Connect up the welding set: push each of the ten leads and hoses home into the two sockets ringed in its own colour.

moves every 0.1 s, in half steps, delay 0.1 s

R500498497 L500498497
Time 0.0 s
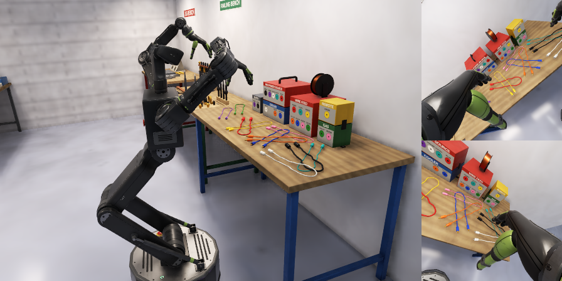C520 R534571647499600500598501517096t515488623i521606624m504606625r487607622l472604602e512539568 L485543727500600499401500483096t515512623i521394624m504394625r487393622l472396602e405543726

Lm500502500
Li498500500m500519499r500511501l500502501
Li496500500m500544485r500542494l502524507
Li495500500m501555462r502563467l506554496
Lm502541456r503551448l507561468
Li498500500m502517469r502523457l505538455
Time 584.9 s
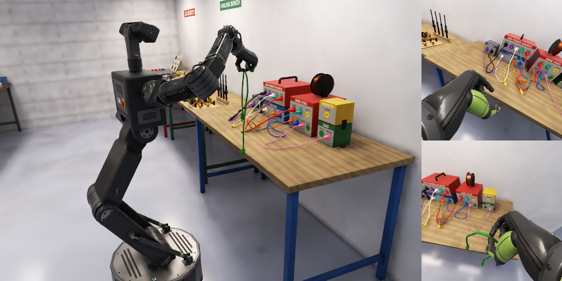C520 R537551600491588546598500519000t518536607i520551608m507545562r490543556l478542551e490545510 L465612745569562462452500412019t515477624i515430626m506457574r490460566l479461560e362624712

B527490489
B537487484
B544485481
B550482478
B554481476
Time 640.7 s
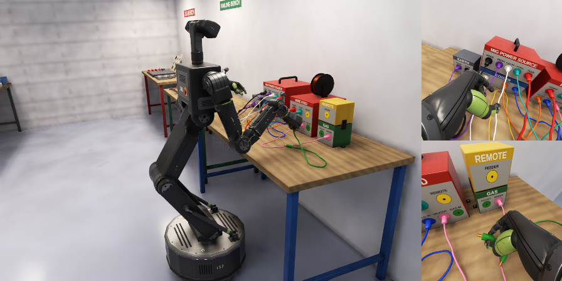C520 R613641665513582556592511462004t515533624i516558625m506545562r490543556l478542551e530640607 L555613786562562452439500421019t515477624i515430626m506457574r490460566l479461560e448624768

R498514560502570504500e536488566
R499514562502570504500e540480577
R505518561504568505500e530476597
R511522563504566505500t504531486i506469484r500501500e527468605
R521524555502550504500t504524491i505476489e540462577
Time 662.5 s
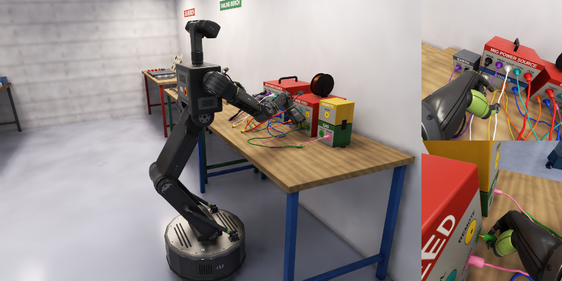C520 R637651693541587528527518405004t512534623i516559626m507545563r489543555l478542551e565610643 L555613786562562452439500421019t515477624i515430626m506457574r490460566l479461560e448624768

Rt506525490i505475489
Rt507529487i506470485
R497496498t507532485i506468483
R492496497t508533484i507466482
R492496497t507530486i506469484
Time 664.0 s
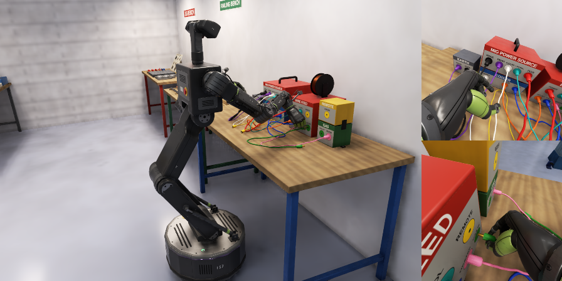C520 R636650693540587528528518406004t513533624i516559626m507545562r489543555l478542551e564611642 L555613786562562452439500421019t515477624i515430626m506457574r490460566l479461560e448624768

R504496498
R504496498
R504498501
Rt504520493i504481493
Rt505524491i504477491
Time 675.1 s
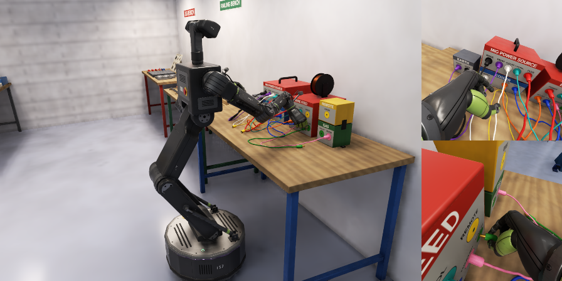C520 R638651693538587530534517407001t509537622i516561626m506545563r489543555l478542551e565610641 L555613786562562452439500421019t515477624i515430626m506457574r490460566l479461560e448624768

hold
hold
R497496498
R492496497
R492496497t510528487i506468485
R494494495t509521492i504476490m500500499
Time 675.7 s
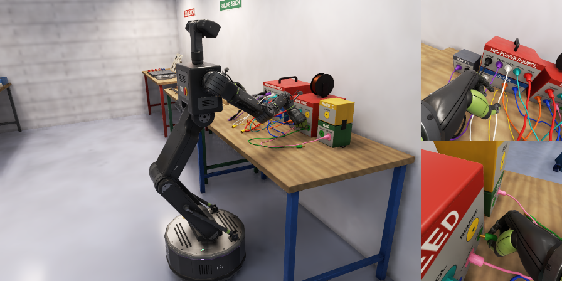C520 R637651693539587531534517408001t509537622i516561626m506545563r489543555l478542551e565611641 L555613786562562452439500421019t515477624i515430626m506457574r490460566l479461560e448624768

Rt508514495i502484494
hold
R498498499
Rm500500501
hold
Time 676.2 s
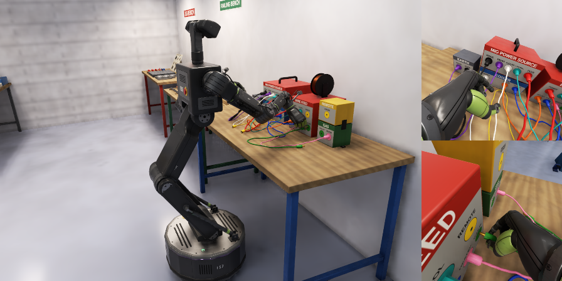C520 R636650693539587530534517407003t513536623i515561626m506545562r489543555l478542551e565611640 L555613786562562452439500421019t515477624i515430626m506457574r490460566l479461560e448624768

hold
hold
R500496497500492500500t503516495
R500496500500486500500
R501498498500488500500
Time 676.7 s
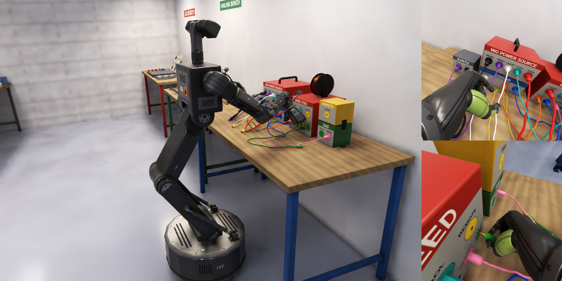C520 R636650693538587531536517408003t514535623i515561626m506545562r489543555l478542551e565611640 L555613786562562452439500421019t515477624i515430626m506457574r490460566l479461560e448624768

R503498500
R504498501t502516494
R504496501
Rt503518493i503481494
Rt504521492i504477492
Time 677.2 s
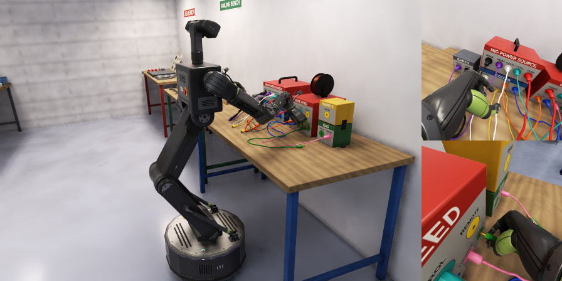C520 R637650694536587533541517410003t512536623i515562626m506545563r489543555l478542551e566611639 L555613786562562452439500421019t515477624i515430626m506457574r490460566l479461560e448624768

Rt505524489i505474489
Rt506527488i506470487
Rt507529485i506467484
Rt508532483i507465482
hold
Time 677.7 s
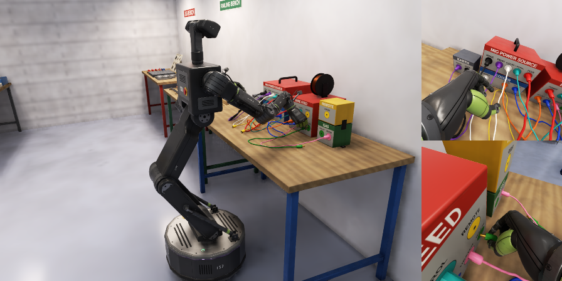C520 R637650694536587533541517410001t509537622i515561626m506545563r489543555l478542551e566611639 L555613786562562452439500421019t515477624i515430626m506457574r490460566l479461560e448624768

Rt510526487i505469485
Rt510518493i503476491m500501499
Rt511512496i502483494
hold
hold
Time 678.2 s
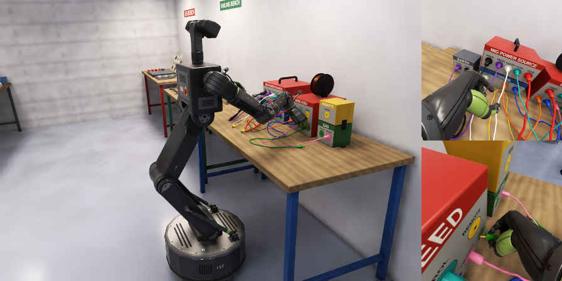C520 R637650694536587533541517410002t509537622i516561626m506546562r489543555l478542551e566611639 L555613786562562452439500421019t515477624i515430626m506457574r490460566l479461560e448624768

R496498495t508517494i502482493m500499501
R494498495t508521492i503479492
R494502495t507520493i503480493
R496504495t505516495i502484495
hold
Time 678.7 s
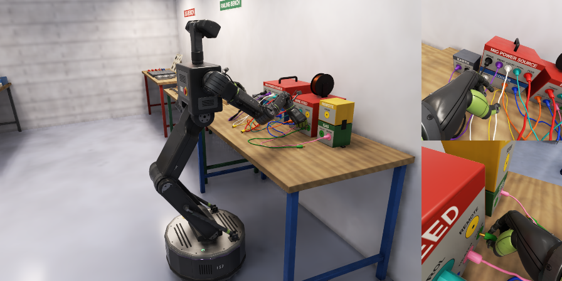C520 R636650693536587533541517410002t512536623i518561626m506545562r489543555l478542551e565612638 L555613786562562452439500421019t515477624i515430626m506457574r490460566l479461560e448624768

Ri501483494
hold
hold
R498498499501504498500
R498498499501506498500
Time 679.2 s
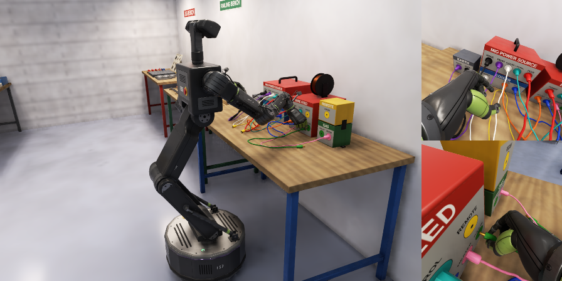C520 R636651693536587533541517410003t513536623i516562626m506545563r489543555l478542551e565612638 L555613786562562452439500421019t515477624i515430626m506457574r490460566l479461560e448624768

R500496500
R503496500500502500500
R504498501t503516494
R506498499
Rt504518493i503481493
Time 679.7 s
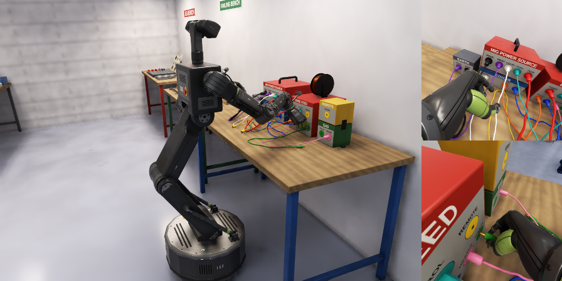C520 R637651694538587532538517409003t512536623i516562626m506545563r489543555l478542551e565612640 L555613786562562452439500421019t515477624i515430626m506457574r490460566l479461560e448624768

R503496500t505521491i503478491
Rt506524489i504474489
Rt507527487i505471487
Rt508531484i507466484
R497496498t508532483i507464482
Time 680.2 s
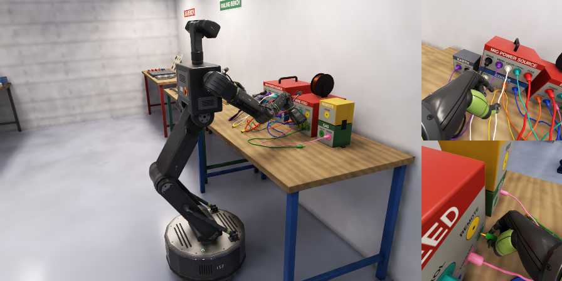C520 R637651693538587532538517409001t511537622i516562626m506545563r489543555l478542551e565611640 L555613786562562452439500421019t515477624i515430626m506457574r490460566l479461560e448624768

R492496497e504500491
R491494496t509529486i506467485
R492490497t508521491i504475490m500501499
R495492496t507514495i502483494
hold
